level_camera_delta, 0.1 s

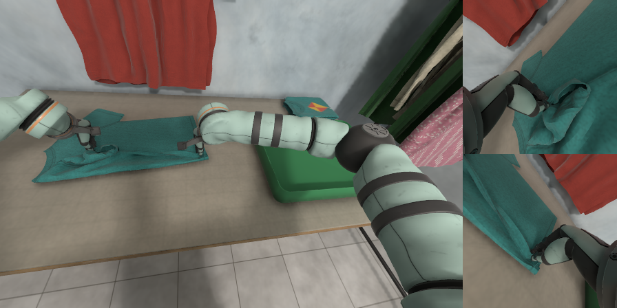R -44 418 416, 0 100 0, -33 0 94, 0, tips 11 34 105, 18 43 106, 4 43 105. L -352 415 391, 0 100 0, 33 0 -94, 0, tips 12 -30 103, 18 -38 104, 4 -35 104. Base. Head -21 24. Camera 1159, 10 71 70, 99 -13 0

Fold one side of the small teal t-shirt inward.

R501496499t507540475i497473484m500487492 L501487497t505467480i496524484m502510494 B500500500
